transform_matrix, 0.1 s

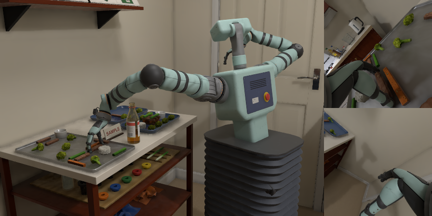R 354 -340 277, 0 0 -100, 100 0 0, 81, tips 13 -10 103, 18 89 104, 3 90 105. L 324 658 16, 0 0 -100, 38 -93 0, 72, tips 13 4 105, 20 -80 106, 5 -82 105. Base. Camera -819 1306 508, 72 -65 -25, -67 -74 -2
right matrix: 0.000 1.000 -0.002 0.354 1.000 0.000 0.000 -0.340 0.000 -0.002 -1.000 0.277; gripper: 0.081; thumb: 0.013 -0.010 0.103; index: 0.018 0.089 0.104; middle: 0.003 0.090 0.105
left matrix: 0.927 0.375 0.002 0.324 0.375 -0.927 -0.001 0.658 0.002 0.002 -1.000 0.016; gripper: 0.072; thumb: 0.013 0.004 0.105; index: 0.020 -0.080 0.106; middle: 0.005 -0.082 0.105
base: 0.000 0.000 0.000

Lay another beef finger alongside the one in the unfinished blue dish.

right matrix: 0.000 1.000 -0.001 0.354 1.000 0.000 0.000 -0.340 0.000 -0.001 -1.000 0.277
left matrix: 0.927 0.375 0.004 0.325 0.375 -0.927 -0.003 0.658 0.002 0.004 -1.000 0.027; gripper: 0.058; thumb: 0.013 0.001 0.106; index: 0.020 -0.078 0.106; middle: 0.005 -0.080 0.105
